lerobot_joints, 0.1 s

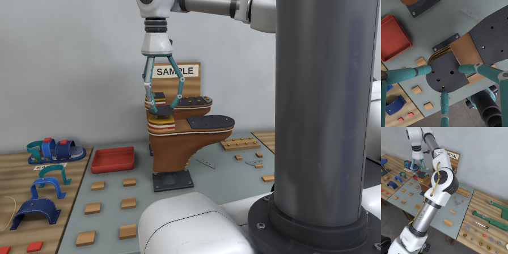R joints 135 18 -109 65 -58 98 21, 624 -29 271, 0 0 -100, -93 -37 0, 57, tips 0 -34 199, 31 18 199, -30 18 199. Torso joints 212. Base. Camera -55 122 485, 87 -32 -38, -34 -94 0
{"j1.pos": 134.6, "j2.pos": 18.4, "j3.pos": -109.0, "j4.pos": 64.9, "j5.pos": -58.1, "j6.pos": 97.6, "j7.pos": 21.2, "grip.pos": 33, "thumb_x.pos": 0.0, "thumb_y.pos": -34.1, "thumb_z.pos": 198.8, "index_x.pos": 30.9, "index_y.pos": 18.2, "index_z.pos": 199.2, "middle_x.pos": -30.1, "middle_y.pos": 17.7, "middle_z.pos": 199.4, "t1.pos": 212.0, "forward.pos": 0.0, "left.pos": 0.0, "turn_left.pos": 0.0}

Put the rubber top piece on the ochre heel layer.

{"j1.pos": 134.1, "j2.pos": 18.8, "j3.pos": -109.0, "j4.pos": 65.6, "j5.pos": -58.3, "j6.pos": 96.9, "j7.pos": 21.5, "grip.pos": 24, "thumb_x.pos": 0.0, "thumb_y.pos": -25.2, "thumb_z.pos": 197.1, "index_x.pos": 18.1, "index_y.pos": 10.6, "index_z.pos": 196.4, "middle_x.pos": -17.5, "middle_y.pos": 10.3, "middle_z.pos": 196.4, "t1.pos": 212.0, "forward.pos": 0.0, "left.pos": 0.1, "turn_left.pos": 0.0}
